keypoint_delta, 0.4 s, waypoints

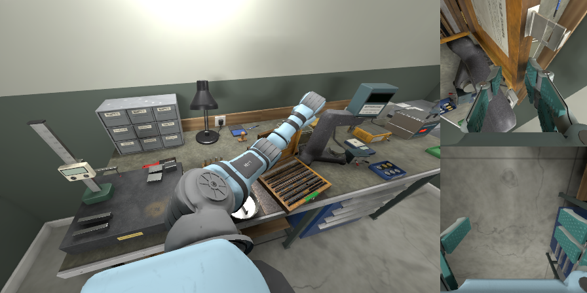R 569 453 -158, 0 100 0, -25 0 97, 120. L 370 366 619, 27 72 63, -41 -51 76, 36. Camera 1529, 0 63 77, 100 0 0

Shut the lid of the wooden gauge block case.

R501500501 L545511421497494502490495512
